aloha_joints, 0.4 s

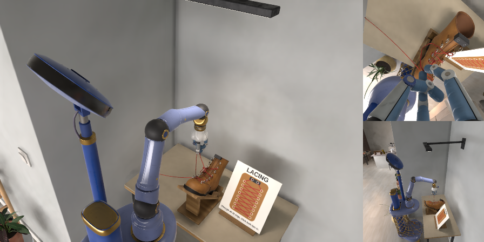R joints -22 14 -20 95 5 72 91, 492 34 1143, 0 0 -100, -1 -100 0, 13, tips 0 27 100, 9 5 147, -7 2 146. Torso joints 583. Base. Camera -517 -618 2174, 65 50 -57, 62 -79 2
[-0.375, 0.250, -0.356, 1.654, 0.089, 1.253, 1.580, 0.09, 0.000, 0.027, 0.100, 0.009, 0.005, 0.147, -0.007, 0.002, 0.146, 0.583, 0.000, 0.000, 0.000]

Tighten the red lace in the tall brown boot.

[-0.375, 0.250, -0.356, 1.654, 0.089, 1.253, 1.579, 0.07, 0.000, 0.026, 0.099, 0.005, 0.003, 0.146, -0.006, 0.004, 0.146, 0.583, 0.000, 0.000, 0.000]
